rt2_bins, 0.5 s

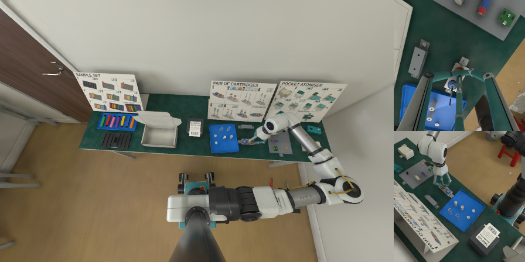R 415 -413 39, -1 1 -100, -99 16 1, 0, tips 0 -4 199, 3 4 199, -9 5 199. Base. Camera 151 -11 941, 36 0 -93, -2 -100 -1

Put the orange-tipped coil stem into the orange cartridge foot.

0 127 131 145 127 127 128 236 128 121 128 135 131 128 123 132 128 128 128 128
